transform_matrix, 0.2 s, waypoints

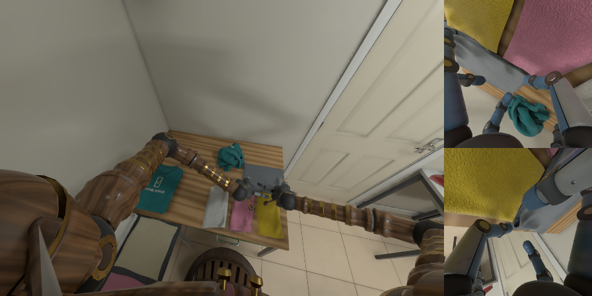R 584 -287 852, 55 -16 -82, 79 -22 57, 41, tips 0 -30 179, 146 0 157, 0 30 178, -146 0 157. L 587 -60 852, 55 -16 -82, -79 23 -57, 41, tips 0 30 179, 146 0 157, 0 -30 178, -146 0 158. Base. Head 11 49. Camera 114 12 1773, 64 12 -76, 18 -98 0
right matrix: 0.273 0.792 0.546 0.584 0.962 -0.225 -0.156 -0.287 -0.001 0.568 -0.823 0.852; gripper: 0.041; thumb: 0.000 -0.030 0.179; index: 0.146 0.000 0.157; middle: 0.000 0.030 0.178; ring: -0.146 0.000 0.157
left matrix: -0.280 -0.787 0.549 0.587 -0.960 0.229 -0.160 -0.060 0.000 -0.572 -0.820 0.852; gripper: 0.041; thumb: 0.000 0.030 0.179; index: 0.146 0.000 0.157; middle: 0.000 -0.030 0.178; ring: -0.146 0.000 0.158
base: 0.000 0.000 0.000
head: 0.184 0.855

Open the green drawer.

right matrix: 0.239 0.839 0.488 0.570 0.971 -0.204 -0.126 -0.291 -0.006 0.504 -0.864 0.867; index: 0.146 0.000 0.158; middle: -0.001 0.031 0.179; ring: -0.147 0.000 0.157
left matrix: -0.263 -0.832 0.488 0.576 -0.965 0.227 -0.132 -0.046 -0.001 -0.505 -0.863 0.866; index: 0.146 0.000 0.158; middle: 0.000 -0.030 0.179; ring: -0.146 0.000 0.157
